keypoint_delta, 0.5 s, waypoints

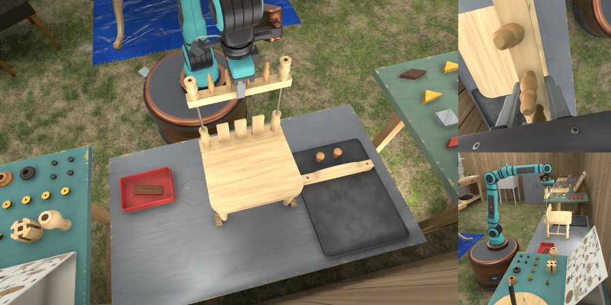R -5 528 461, 0 100 0, -23 0 97, 27. Base. Camera 970, -5 88 46, 100 6 0

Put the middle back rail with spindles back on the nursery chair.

R500513500498499510502499491 B500500500
